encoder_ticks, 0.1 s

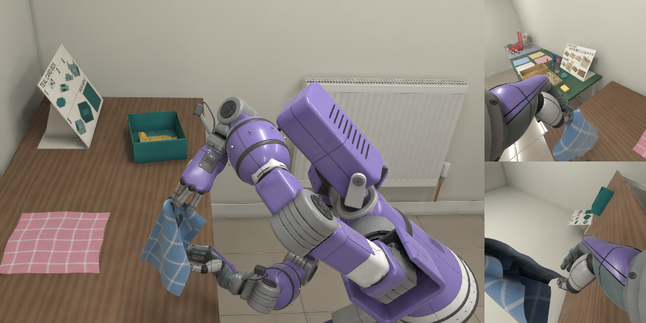R joints 51 -6 -53 106 -87 -80 160, 539 16 151, 95 19 24, 19 -98 0, 20, tips 15 31 123, 21 64 124, 4 67 125, -13 68 121. L joints 168 18 -93 88 87 -115 138, 546 70 375, 40 -14 -90, -33 -94 0, 0, tips 17 -37 124, 22 -51 126, 8 -48 125, -13 -47 122. Torso joints 275. Base. Camera 520 969 1051, -10 -84 -54, -99 8 6
2634,1983,1444,3254,1060,1139,3869,20,15,31,123,21,64,124,4,67,125,-13,68,121,3964,2256,994,3048,3032,740,3615,0,17,-37,124,22,-51,126,8,-48,125,-13,-47,122,275,0,0,2048

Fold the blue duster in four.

2682,1979,1433,3219,1087,1097,3875,26,15,26,125,21,67,125,4,67,126,-13,68,121,3963,2256,993,3050,3032,740,3616,0,19,-68,109,19,-29,115,4,-40,120,-13,-47,122,276,0,0,2048
